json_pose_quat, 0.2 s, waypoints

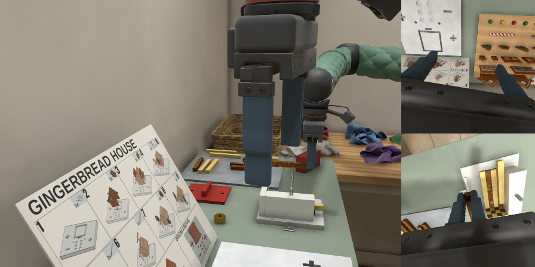R 584 -1 121, 0 0 -100, -18 98 0, 12. L 519 631 347, 0 0 -100, 0 100 0, 110. Base. Camera 436 968 453, 42 -87 -25, -90 -43 -2
{"right": {"position": [0.584, -0.001, 0.121], "rotation": [0.001, -0.090, 0.996, 0.000], "gripper": 0.012}, "left": {"position": [0.519, 0.631, 0.347], "rotation": [0.002, 0.001, -1.000, 0.002], "gripper": 0.110}, "base": [0.000, 0.000, 0.000]}

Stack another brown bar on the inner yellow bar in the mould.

{"right": {"position": [0.540, 0.033, 0.119], "rotation": [-0.002, -0.092, 0.996, 0.002], "gripper": 0.011}}
